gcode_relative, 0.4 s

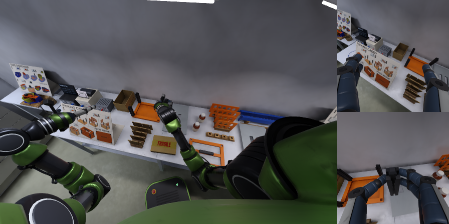R 616 -131 314, 72 -44 -53, -50 -86 3, 19, tips 0 -18 144, 12 18 146, -12 18 146. L 525 333 488, 84 0 -54, 0 -100 0, 126, tips 0 75 145, 12 -74 147, -12 -74 147. Base. Camera 104 -17 922, 57 -14 -81, -24 -97 0

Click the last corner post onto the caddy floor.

T1 G91 G1 X31.0 Y54.7 Z-58.3 A0.0 B0.0 C0.0 S4.1
T2 G91 G1 X0.3 Y0.7 Z-0.3
